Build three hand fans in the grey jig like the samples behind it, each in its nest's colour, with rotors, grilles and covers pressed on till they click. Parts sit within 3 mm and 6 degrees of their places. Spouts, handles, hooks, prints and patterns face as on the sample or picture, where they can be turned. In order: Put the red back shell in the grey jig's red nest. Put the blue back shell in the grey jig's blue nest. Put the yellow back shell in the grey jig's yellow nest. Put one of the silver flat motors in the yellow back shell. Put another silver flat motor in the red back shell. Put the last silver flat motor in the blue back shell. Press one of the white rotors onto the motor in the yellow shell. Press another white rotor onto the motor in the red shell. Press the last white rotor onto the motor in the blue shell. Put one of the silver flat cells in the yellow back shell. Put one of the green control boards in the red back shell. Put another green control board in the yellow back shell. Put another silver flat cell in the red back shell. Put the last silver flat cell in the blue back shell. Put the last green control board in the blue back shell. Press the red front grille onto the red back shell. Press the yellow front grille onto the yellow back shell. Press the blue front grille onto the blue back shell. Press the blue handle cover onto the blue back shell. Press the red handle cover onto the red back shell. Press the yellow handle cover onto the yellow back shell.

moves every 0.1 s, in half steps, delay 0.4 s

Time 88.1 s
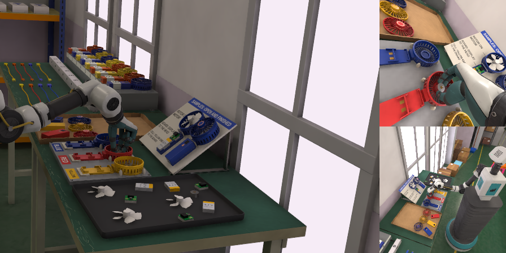C516 R455655681500600501545499589018t515530624i524563625m506563625r490543556l478542551e380618616

Rt500496500i500503500m500503500
hold
Rt500499500
hold
R498484501t500496500i499506500m500505500r500498503l500498502
R498464501498500499500t500495500r500499503l501498503
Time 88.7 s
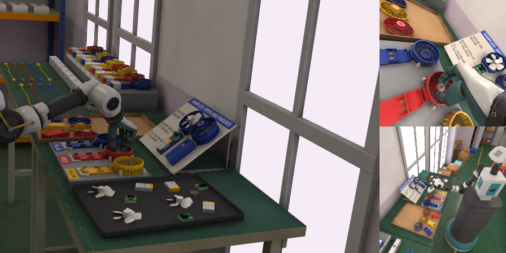C516 R454654681500600500546500589024t515527624i524565625m506566625r490543556l478542551e380619615

R508452492498508499500m500505500r500498507l501498506
R526460472500522500500r500500504
R549472449500534500500r500499503
R566484433500536500500r500500502l500500502
R576490423500536500500r500500502l500500502
R576496423500534500500r500500502
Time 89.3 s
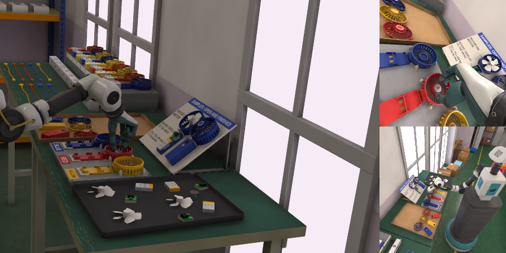C516 R455649680500600500547500588035t515522624i524572625m506571625r490542559l479540554e381618616

R576498423500534500500r500500502
R575498423500532500500l500500501
R576496423499532498500r500499501
R575498423499530498500r500499501
R577500421501532498500
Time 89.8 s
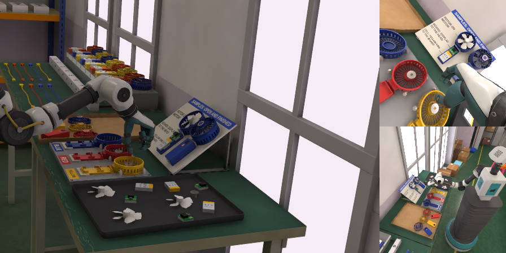C516 R472646664500600500572500570036t514522624i524572625m506572625r490541564l479539559e391617606

R578500419500532500500
R576498423498532499500
R575500423498532499500
R572504426501534498500
R567508429501536498500
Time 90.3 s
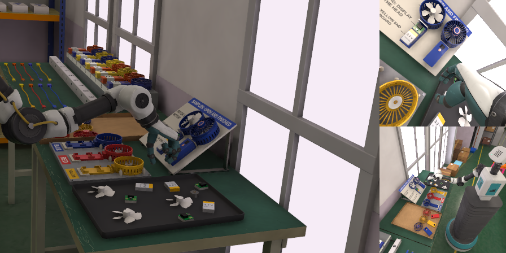C516 R493646643500600500588500547036t515521624i524572625m506572625r490540566l478539560e402612595

R552512446499532498500
R532514465499526498500
R512510487499516498500
hold
hold
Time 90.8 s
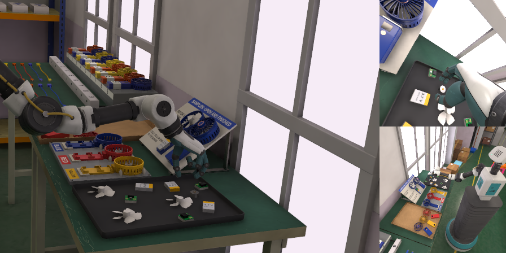C516 R513648624499600500598501518036t515521624i524572625m506572625r490540566l478539560e413603593

R496496501500500500500
hold
hold
hold
hold
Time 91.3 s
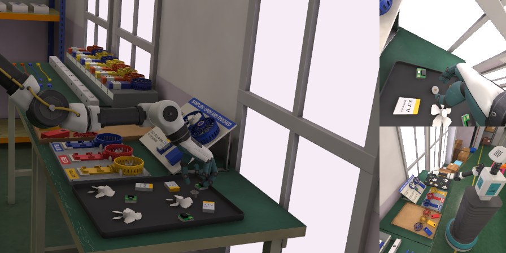C516 R518651619500600500600500505036t515521624i524572625m506572625r490540566l478539560e416600595

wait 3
R494512500
R494526500500498500500
R494534500
R498528501
R496518501
hold
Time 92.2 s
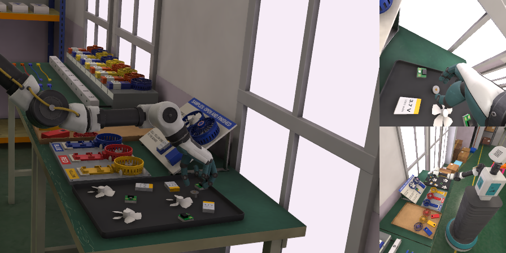C516 R517653619500600500600500505036t515521624i524572625m506572625r490540566l478539560e416600596

hold
hold
hold
Rt500505500i500495500m500495500
hold
